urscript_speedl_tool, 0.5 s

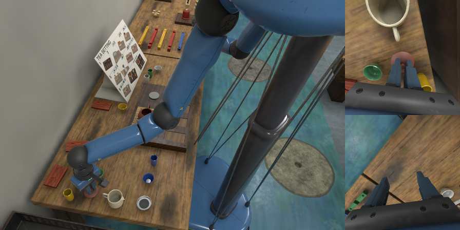R 193 868 1300, 0 100 0, -70 0 -72, 64. L -253 938 455, 0 100 0, -63 0 -78, 13. Base. Camera 985, 6 73 68, 100 -8 0

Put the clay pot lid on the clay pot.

speedl(in_tool([0.000, 0.000, 0.000, 0.00, 0.00, 0.00]), a=5) # right
rq_move(81) # right
speedl(in_tool([-0.044, -0.214, -0.126, 0.00, 0.00, 0.00]), a=5) # left
rq_move(234) # left
set_base([0.000, 0.000, 0.000])
